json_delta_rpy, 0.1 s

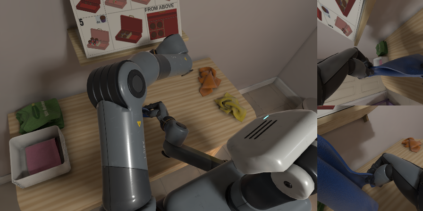R 531 -35 971, 63 56 -53, 65 -76 -3, 0, tips 16 36 124, 24 51 125, 6 52 127, -13 48 121. L 544 32 1148, -35 52 -78, -83 -55 1, 0, tips 16 -45 123, 24 -55 126, 6 -52 125, -13 -47 121. Base. Camera 66 227 1757, 48 -34 -81, -46 -88 10

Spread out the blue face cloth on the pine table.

{"right": {"position": {"x": -2.4, "y": -1.0, "z": 4.4}, "rotation": {"roll": -1.1, "pitch": 1.3, "yaw": 1.9}}, "left": {"position": {"x": -2.4, "y": 5.9, "z": -0.9}, "rotation": {"roll": -1.8, "pitch": -0.7, "yaw": -1.4}}}
